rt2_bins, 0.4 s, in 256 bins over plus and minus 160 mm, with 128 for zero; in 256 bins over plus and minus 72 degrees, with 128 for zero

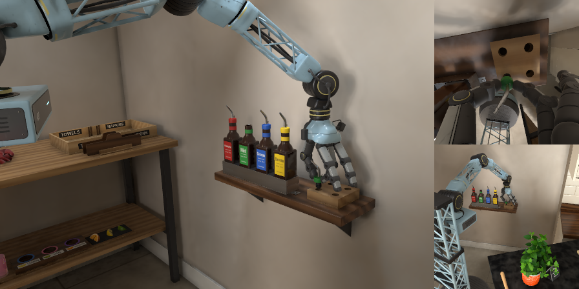R 909 75 900, 1 0 -100, 15 -99 0, 21, tips 0 -23 174, 30 107 170, 0 22 177, -30 108 169. Base. Camera 282 -869 1301, 30 92 -26, 95 -32 -5

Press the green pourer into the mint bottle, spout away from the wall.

0 112 127 185 128 128 145 245 128 128 128 128 122 131 128 128 128 128 122 132 128 128 128
